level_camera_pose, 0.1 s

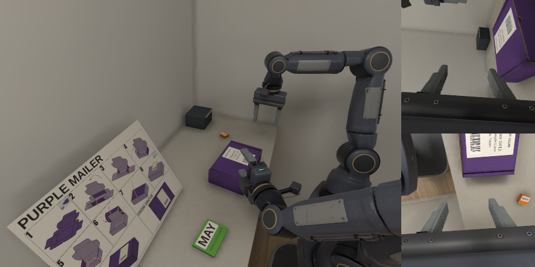R 259 438 776, 0 100 0, -89 0 46, 70. L 135 455 536, -22 5 97, 1 100 -5, 70. Base. Camera 628, 0 54 84, 100 0 0
R565610444500600500411500546070 L534614384478505597501600495070 B500500500

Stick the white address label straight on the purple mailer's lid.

hold
